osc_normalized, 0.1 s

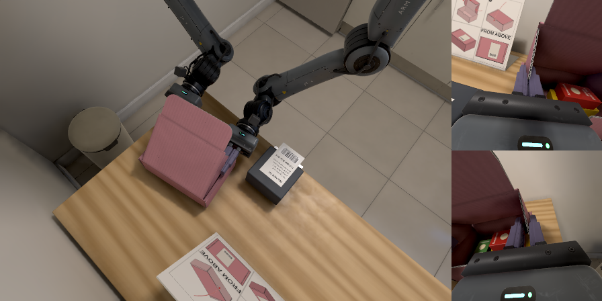R 387 -155 891, 98 -13 -13, -14 -99 -2, 16. L 422 44 874, 100 -9 0, -9 -100 2, 6. Base. Camera 658 149 1595, -37 -15 -92, -44 90 3

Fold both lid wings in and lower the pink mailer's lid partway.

[-0.039, 0.000, 0.003, -0.009, 0.013, 0.014, 0.65, 0.000, 0.000, 0.000, 0.000, 0.000, 0.000, 0.99, 0.000, 0.000, 0.000]
